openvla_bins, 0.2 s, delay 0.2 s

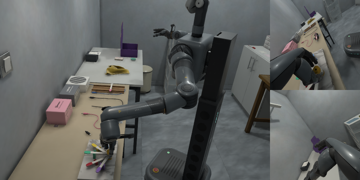R 166 -469 1846, -97 12 21, 11 -54 83, 96, tips 17 -13 122, 29 106 123, 6 107 125, -18 107 121. L -119 284 1054, -6 89 46, 27 46 -85, 35, tips 17 -21 124, 26 -72 124, 6 -72 124, -13 -40 67. Camera 818, 5 -88 -46

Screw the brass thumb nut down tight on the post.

128 128 128 128 128 128 255 128 128 128 128 128 128 128 128 128 128 128 128 128 128 128 128 128 128 61 128 126 128 128 129 128 128 130 128 128 128 128
